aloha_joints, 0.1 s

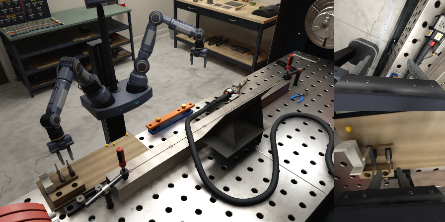R joints 19 35 -36 75 23 51 -60, 451 -564 1001, 31 0 -95, -1 100 0, 36. L joints 58 7 16 90 -19 72 -107, 275 529 1101, 0 0 -100, 94 35 0, 92. Torso joints 557. Base. Camera 1516 -765 1988, -63 50 -59, 64 77 -2
[1.008, 0.115, 0.284, 1.569, -0.328, 1.258, -1.870, 0.84, 0.336, 0.606, -0.628, 1.303, 0.410, 0.898, -1.043, 0.33, 0.557, 0.000, 0.000, 0.000]

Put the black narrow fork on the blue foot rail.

[1.007, 0.116, 0.284, 1.569, -0.330, 1.259, -1.868, 0.84, 0.360, 0.635, -0.609, 1.320, 0.430, 0.853, -1.067, 0.33, 0.557, 0.000, 0.000, 0.000]
